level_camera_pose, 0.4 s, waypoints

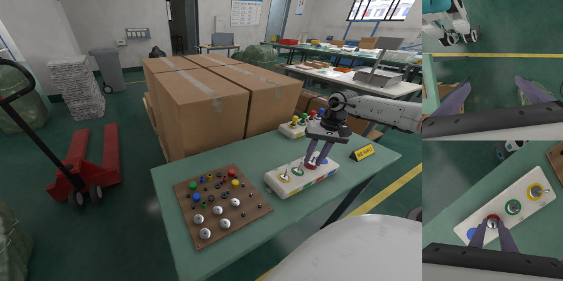R 415 464 491, 0 100 0, -95 0 32, 32. L -479 247 0, 0 100 0, -82 0 -58, 128. Base. Camera 528, 0 59 81, 100 0 0
R604616373500600500405500532032 L380562250500600500418500442128 B500500500

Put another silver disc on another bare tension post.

R604619373500600500405500532047
